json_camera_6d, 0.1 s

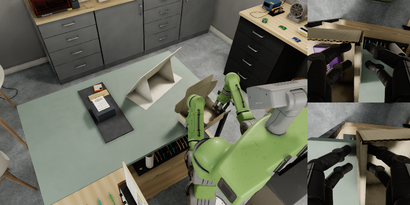R 428 47 1531, -9 71 70, -78 38 -49, 23, tips 18 -20 147, 18 19 147, -18 20 146, -18 -20 147. L 238 157 1427, 7 62 78, -79 52 -34, 24, tips 19 19 147, 18 -21 147, -18 -20 147, -18 20 147. Base. Camera 2075, 1 -67 -75
{"right": {"position": [0.428, 0.047, 1.531], "rotation": [0.615, 0.594, -0.518, -0.783, 0.382, -0.491], "gripper": 0.023, "thumb": [0.018, -0.020, 0.147], "index": [0.018, 0.019, 0.147], "middle": [-0.018, 0.020, 0.146], "ring": [-0.018, -0.020, 0.147]}, "left": {"position": [0.238, 0.157, 1.427], "rotation": [0.614, 0.593, -0.521, -0.786, 0.515, -0.341], "gripper": 0.024, "thumb": [0.019, 0.019, 0.147], "index": [0.018, -0.021, 0.147], "middle": [-0.018, -0.020, 0.147], "ring": [-0.018, 0.020, 0.147]}, "base": [0.000, 0.000, 0.000]}

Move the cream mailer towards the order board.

{"right": {"position": [0.428, 0.047, 1.531], "rotation": [0.615, 0.595, -0.517, -0.783, 0.384, -0.490], "gripper": 0.014, "thumb": [0.019, -0.015, 0.147], "index": [0.018, 0.014, 0.147], "middle": [-0.018, 0.015, 0.146], "ring": [-0.018, -0.015, 0.147]}, "left": {"position": [0.238, 0.157, 1.428], "rotation": [0.614, 0.594, -0.519, -0.787, 0.516, -0.339], "gripper": 0.015, "thumb": [0.019, 0.014, 0.147], "index": [0.018, -0.016, 0.147], "middle": [-0.018, -0.015, 0.147], "ring": [-0.018, 0.015, 0.147]}, "base": [0.000, 0.000, 0.000]}
